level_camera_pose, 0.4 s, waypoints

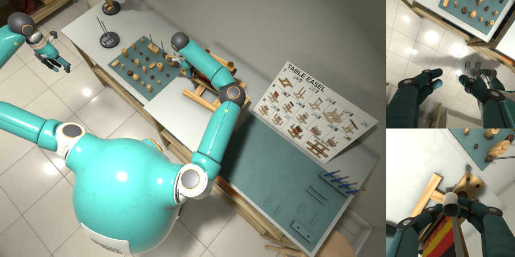R -32 944 656, 14 98 11, -5 -10 99, 25, tips 0 -22 145, 12 21 146, -12 20 146. L -562 801 579, 0 100 0, 95 0 -33, 30, tips 0 25 146, 12 -23 147, -12 -23 147. Base. Camera 1102, -2 93 36, 100 2 0
R492736414514598511495490599025t500500500i500500500m500500500 L359700395500600500595500467030t500500500i500500500m500500500 B500500500

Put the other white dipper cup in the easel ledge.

R495738423522597508481496598011t500507498i500494498m500494498 L360700395500600500595500467030t500501500
